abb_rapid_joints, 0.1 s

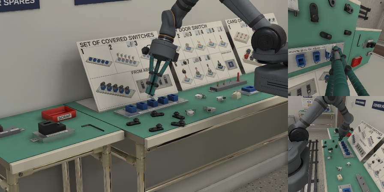R joints -73 53 38 100 28 50 108, 450 418 91, -6 46 -89, -73 59 35, 6. Torso joints 720. Base. Camera -892 1603 601, 73 -63 -28, -66 -75 -2
MoveAbsJ [-73.2,53.1,37.8,100.3,27.6,50.5,108.5], vmax, fine, tool0;
g_MoveTo 5.7;
Set_torso [720.0];
Set_base [0.0,0.0,0.0];

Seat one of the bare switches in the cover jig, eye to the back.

MoveAbsJ [-74.9,59.8,42.8,99.9,47.4,54.0,80.2], vmax, fine, tool0;
g_MoveTo 0.0;
Set_base [0.0,0.1,0.0];
